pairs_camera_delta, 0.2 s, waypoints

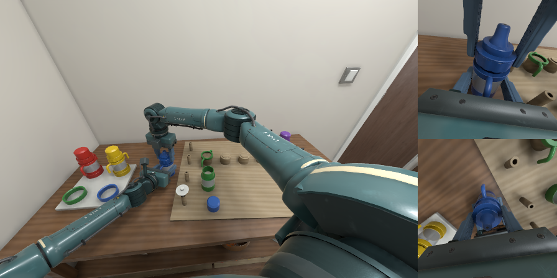R -192 80 617, 0 83 55, 96 16 -24, 57. L -192 127 649, 23 -26 94, 97 14 -20, 57. Base. Head -35 34. Camera 1333, 0 -83 -56

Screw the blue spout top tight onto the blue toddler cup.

R: position x=+1 y=+1 z=+1 rotation rx=+0.0 ry=+22.8 rz=+15.3 grip=-10 | L: position x=+0 y=+0 z=+0 rotation rx=+0.3 ry=-0.1 rz=+0.1 grip=-9 | head pan=+0.1 tilt=+0.0
